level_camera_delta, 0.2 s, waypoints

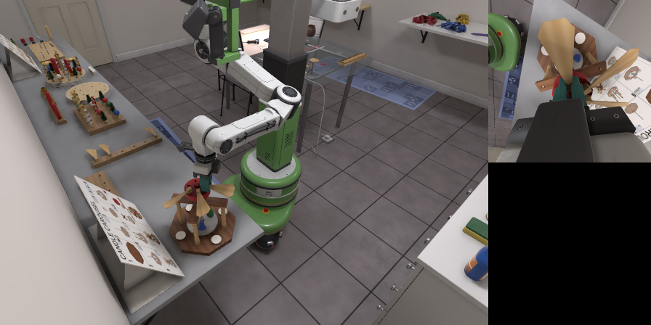R -124 714 696, -5 100 -3, -25 -4 -97, 12. Base. Camera 1718, 0 66 75, 100 -1 0

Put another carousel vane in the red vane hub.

R496500490500535500488 B500500500
